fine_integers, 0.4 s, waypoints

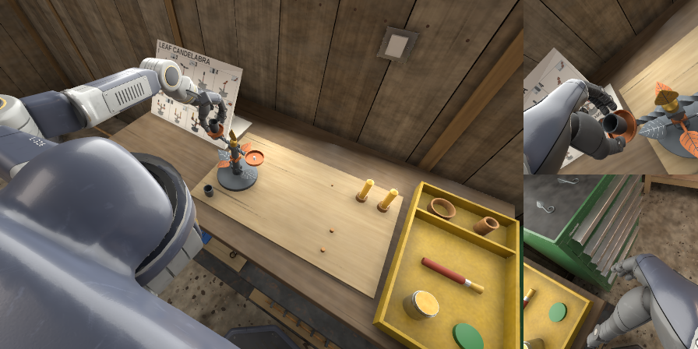R 288 -405 205, 51 47 -72, 33 -88 -34, 96, tips 15 -12 123, 21 106 124, 4 106 125, -13 107 122, -28 104 102. L 442 557 193, -1 0 -100, -100 -9 1, 42, tips 14 -18 125, 23 -76 126, 6 -76 125, -10 -40 66, -22 -39 59. Base. Head 41 51. Camera 89 51 690, 47 41 -78, 66 -75 0
28801,-40519,20474,-25503,-2979,-8291,9600,1493,-1203,12306,2112,10564,12424,394,10632,12533,-1255,10668,12163,-2816,10435,10223,44215,55654,19329,23172,-21200,-115,4214,1447,-1837,12459,2344,-7551,12584,599,-7550,12527,-1002,-4044,6573,-2153,-3916,5950,0,0,0,7159,8982

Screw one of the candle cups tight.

28792,-40535,20451,-25497,-2967,-8293,9600,1492,-1200,12307,2113,10562,12425,393,10631,12533,-1256,10666,12164,-2816,10434,10224,44166,55598,19272,27588,-14916,-79,4228,1453,-1845,12460,2343,-7566,12586,597,-7555,12523,-1006,-4046,6535,-2086,-3926,5892,-2,4,1,7145,8983
